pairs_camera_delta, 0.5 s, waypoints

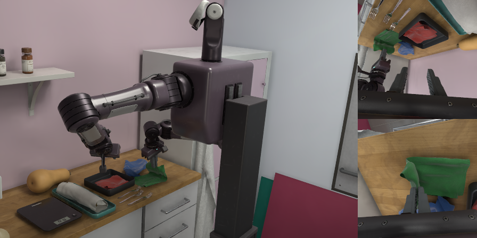R -120 222 1909, 3 82 56, -67 44 -60, 3. L -291 153 1615, -4 33 94, -100 -6 -2, 39. Base. Camera 1708, 6 -96 -27

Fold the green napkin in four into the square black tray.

R: position x=-15 y=+9 z=-18 rotation rx=+3.5 ry=+0.7 rz=-2.7 grip=+1 | L: position x=+1 y=+0 z=+1 | base forward=+0 left=+0 turn_left=+0.0
